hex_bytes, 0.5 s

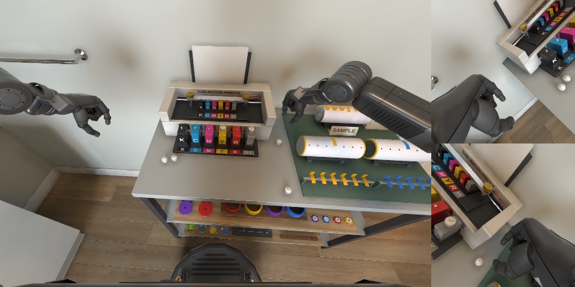R 256 414 452, 0 100 1, -25 -1 97, 19, tips 15 23 124, 15 70 126, 7 44 74, -10 40 66, -21 39 59. L -341 373 363, 1 100 0, -27 1 -96, 21, tips 15 -22 124, 15 -72 126, 7 -44 74, -10 -40 66, -21 -39 59. Base. Head 0 50. Camera 564, 0 78 62, 100 0 0

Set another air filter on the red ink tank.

7CE7F8BD68047F9958CEC800800800800800800800800800800800800800800800800800800800800800C8F800800800800800800800800800800800800800800800800800800800800
